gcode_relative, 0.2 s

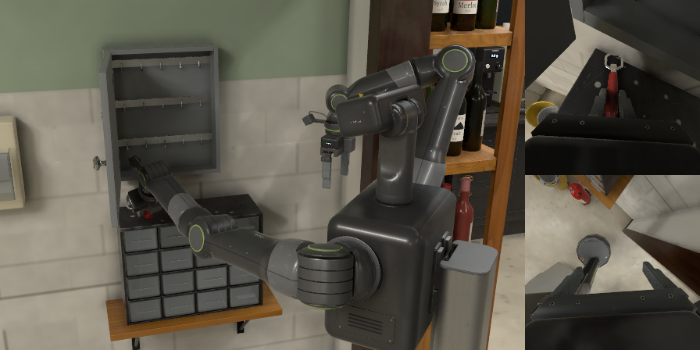R 310 -323 1389, 0 0 -100, 0 -100 0, 110. L 792 -122 1271, 55 -43 -72, -46 -87 17, 22. Camera -298 1191 1962, 45 -83 -33, -88 -48 0

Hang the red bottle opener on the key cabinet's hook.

T2 G91 G1 X0.0 Y0.0 Z0.0 A0.0 B0.0 C0.0 S0.3
